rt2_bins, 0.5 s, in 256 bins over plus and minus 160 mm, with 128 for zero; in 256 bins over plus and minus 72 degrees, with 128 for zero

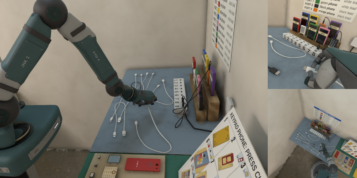R 468 384 54, -1 44 -90, 97 22 10, 4, tips 19 33 107, 19 58 108, 6 45 63. Base. Camera 601 -485 606, -19 87 -46, 98 16 -11

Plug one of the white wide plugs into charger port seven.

0 153 139 135 109 107 151 255 128 128 128 128 128 128 128 128 128 128 128 128
